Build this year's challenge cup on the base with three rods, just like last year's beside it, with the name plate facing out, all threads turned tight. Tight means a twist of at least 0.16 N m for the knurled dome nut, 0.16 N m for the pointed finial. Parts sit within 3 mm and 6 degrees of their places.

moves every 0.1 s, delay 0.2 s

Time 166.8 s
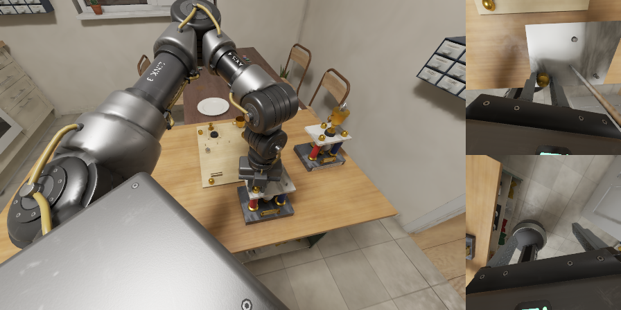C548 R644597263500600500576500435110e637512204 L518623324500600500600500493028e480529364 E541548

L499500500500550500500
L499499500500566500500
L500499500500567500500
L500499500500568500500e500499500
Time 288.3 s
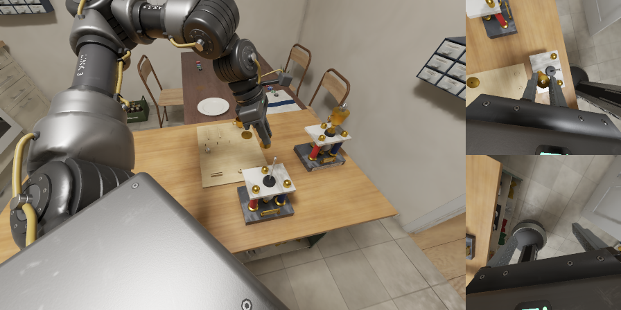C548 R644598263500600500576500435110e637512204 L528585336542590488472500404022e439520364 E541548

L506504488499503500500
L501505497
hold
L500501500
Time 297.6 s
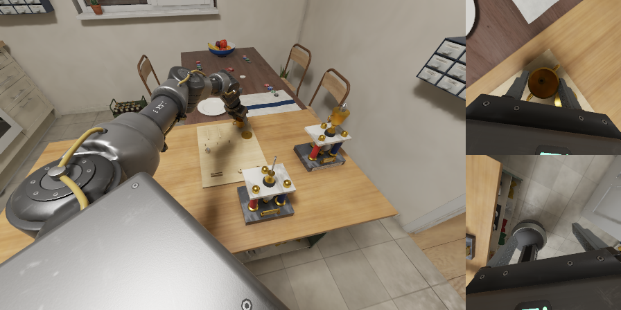C548 R644598263500600500576500435110e637512204 L511649446527590534579499438055e464565370 E541548

hold
hold
hold
hold
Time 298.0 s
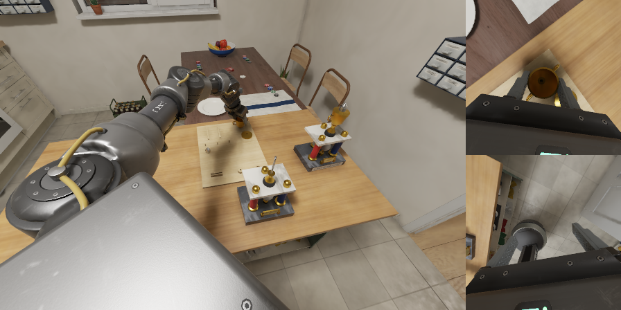C548 R644598263500600500576500435110e637512204 L511649446527590534579499438055e464565370 E541548

L500492500
L500482500
L500467499500499500500
L500456495500497500500
L502450485500489500500
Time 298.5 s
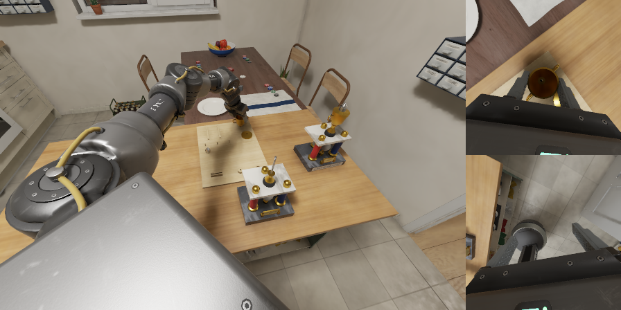C548 R644598263500600500576500435110e637512204 L511641446527590535579500439055e462561370 E541548

L503453472499480500500
L507461456499469500500e485469499
L509466444499460501500
L510470437499455501500
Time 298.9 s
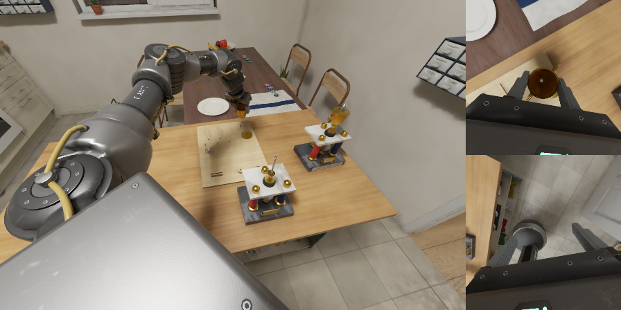C548 R645597263500600500576500435110e637511204 L513624434516590541594499466055e454548371 E541548

L511471437500454501500e539475495
L511472436499453501500e553462489
L511472436499452501500e564445479
L509471435499451501500e567438469
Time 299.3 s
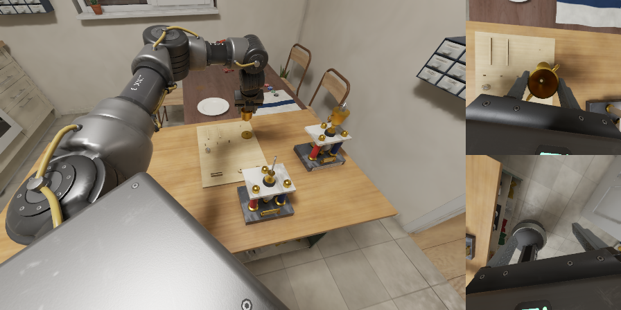C548 R644597263500600500576500435110e637512204 L517613410490590542597499525055e465537369 E541548

L508469434500450502500e565441461
L507469434499450502500e556452459
L508470434499450501500e547461460
L509470434499450500500e538465461
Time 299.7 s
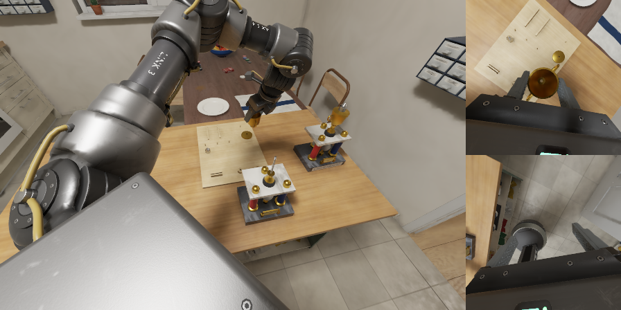C548 R644598263500600500576500435110e636512205 L520601386466590528562499578055e488516357 E541548

L509471434499451500500e529468463
L509470433499451500500e520469465
L510470433499451500500e509470470
L510470433499451500500e497472478
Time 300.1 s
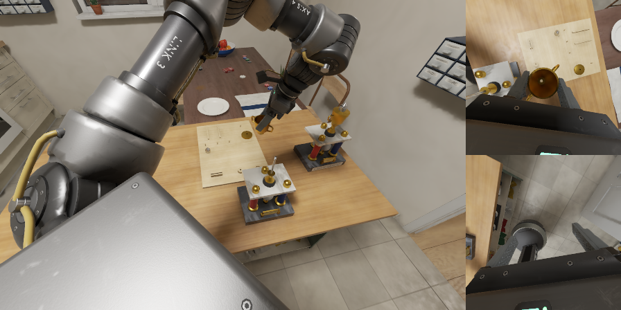C548 R644597263500600500576500435110e636511204 L523592364457590506511499599055e499503342 E541548

L509472435498452500500e485476490
L508479443498457500500e476488505
L507488453498464500500e474500518
L505498469498476500500e480509520
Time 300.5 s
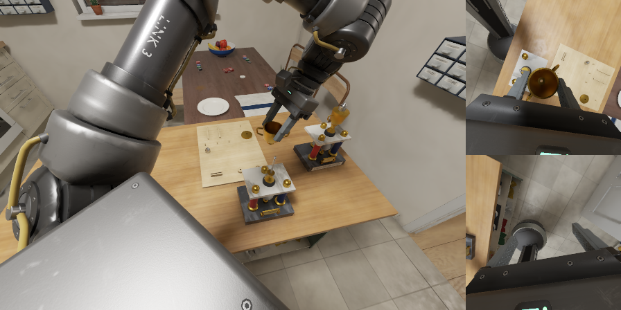C548 R644597263500600500576500435110e636512204 L527581340462590480451499587055e494494338 E541548

L503505483499486500500
L502506493499494500500
hold
hold
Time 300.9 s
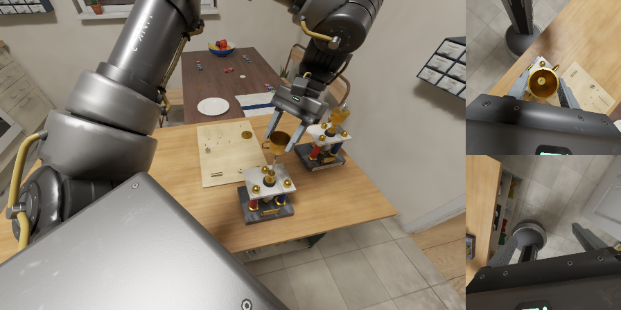C548 R644597263500600500576500435110e637512204 L528582331468590471432500574055e489497343 E541548

hold
hold
L499501500
L499502499
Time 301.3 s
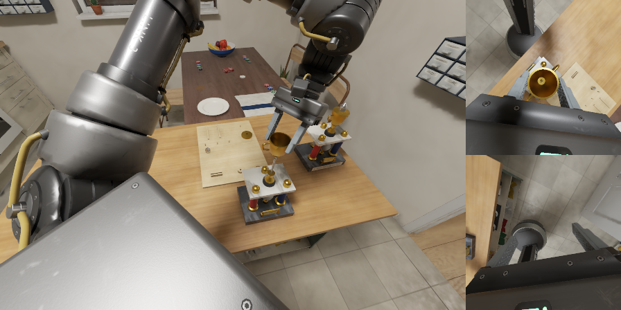C548 R644597263500600500576500435110e637512204 L528582331468590471432500574055e489497344 E541548

L499504498
L500505498
L500505499
L500505500
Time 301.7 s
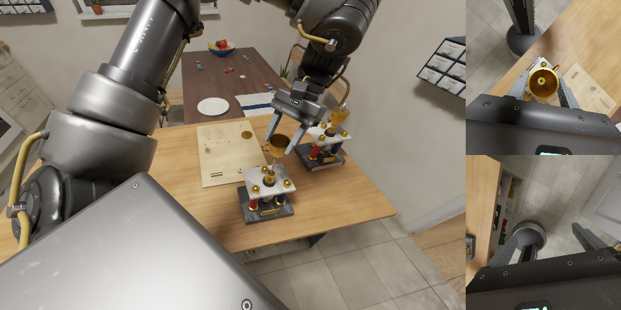C548 R644597263500600500576500435110e637512204 L528583330468590471432500574055e489498345 E541548

L500506500
L500506500
L500505500
L500505500
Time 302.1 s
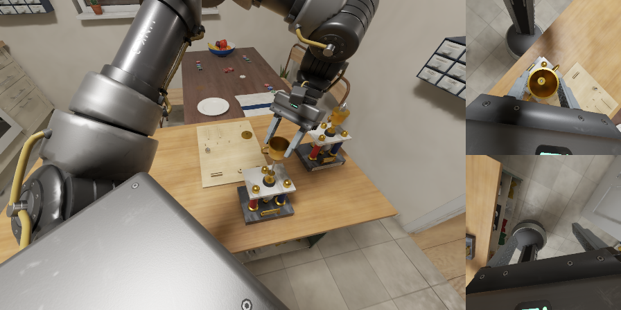C548 R644597263500600500576500435110e637512204 L528586330468590471432500574055e489499346 E541548

L499504500
hold
hold
hold
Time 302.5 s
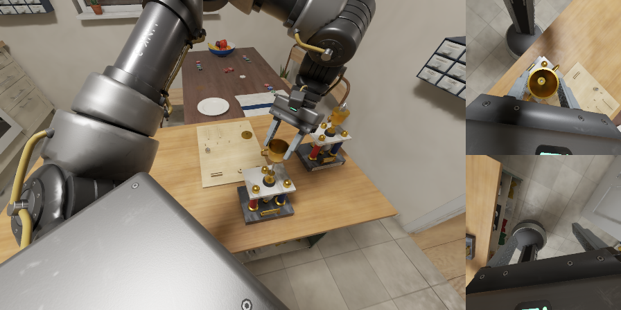C548 R644597263500600500576500435110e637512204 L528587330468590471432500574055e489501346 E541548

L500506500
L500514500
L500525500
L500532500
L500532500500499500500e506519510
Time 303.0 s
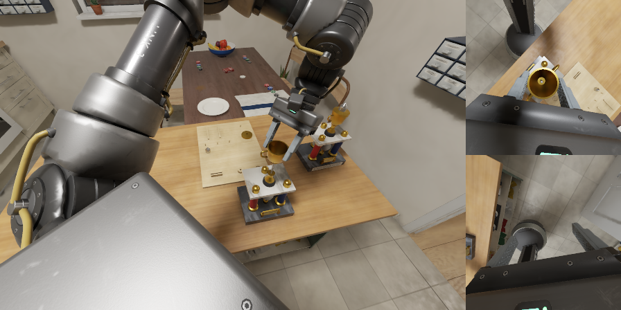C548 R644597263500600500576500435110e637512204 L528592331468590471432500574055e490504349 E541548

L500526500
L500515500
L500508499
hold
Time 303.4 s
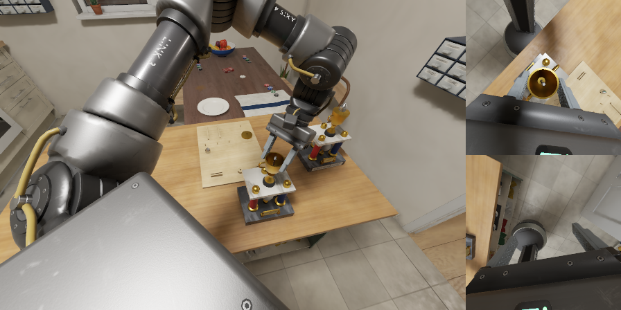C548 R644598263500600500576500435110e637512204 L528603330468590470432500573055e492511352 E541548

hold
hold
L500501500500500500510
L500501500500500500509
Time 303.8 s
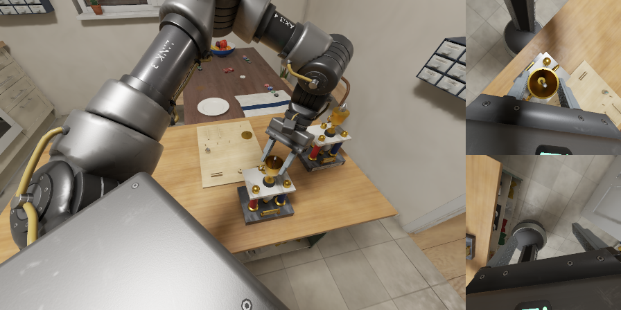C548 R644598263500600500576500435110e637512204 L528603330468590470432500573055e492511352 E541548

hold
hold
L500495500
L500488500
L500475501
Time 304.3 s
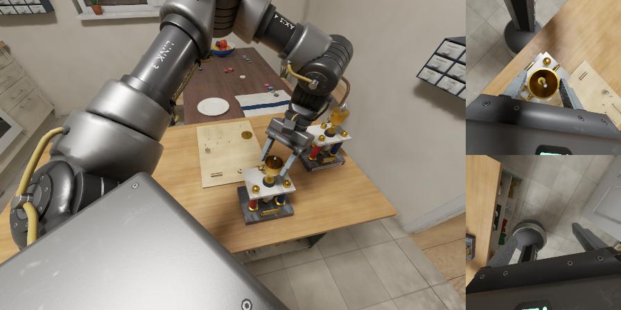C548 R644598263500600500576500435110e637512204 L528603330468590470432500573064e492511352 E541548

L499462501500501500500
L500461508500505500500
L500472518500510500500e508475477
L501493533500517500510
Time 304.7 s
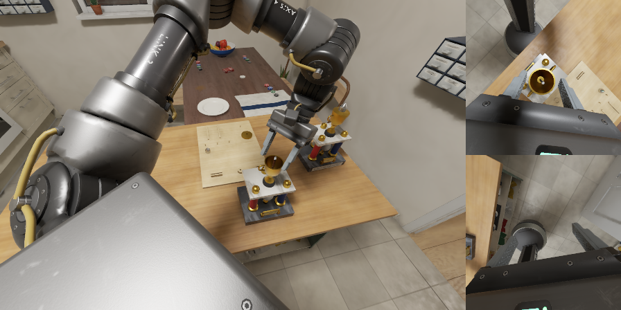C548 R644598263500600500576500435110e637512204 L528591332468590471433500575064e490503348 E541548

L502514548500524501500
L502528558500529501500
L502535563500532501500
L502536563501533500500
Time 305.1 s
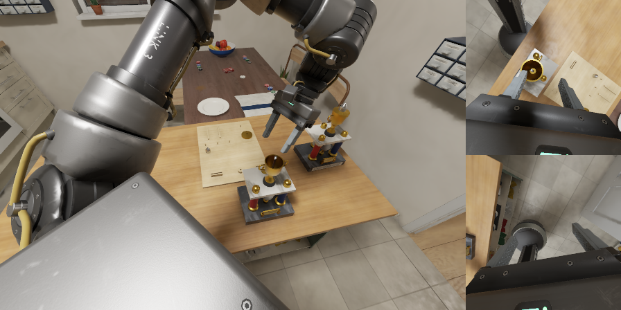C548 R644597263500600500576500435110e637512204 L529591345461590479452500588072e501502341 E541548

L501537563501533499500
L500537563501533499500
L500537563501533500500
L499539562501534500500
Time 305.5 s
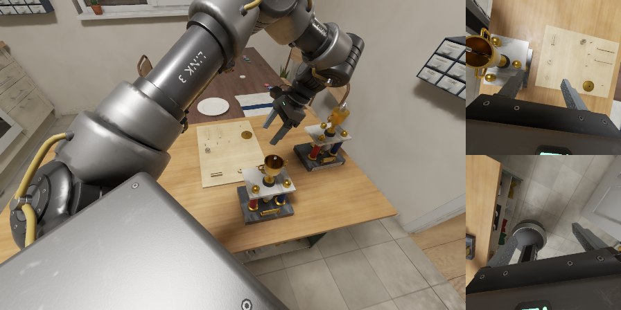C548 R644597263500600500576500435110e637512204 L529606372457590499498501600074e510516343 E541548

L496541560501535500500
L491543558502538500500
L486545556502540500500e472530528
L484547553501542499500e462530532
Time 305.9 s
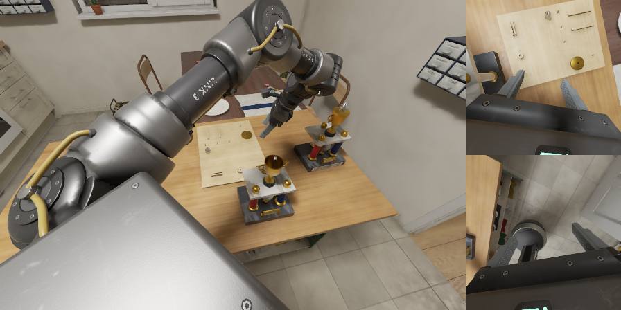C548 R644598263500600500576500435110e636512204 L528621395460590518543501590074e509531350 E541548

L483548553500542499500e456533532
L484547552501541499500e453537530
L484545550501539499500e452538526
L486537542501533499500e460533519
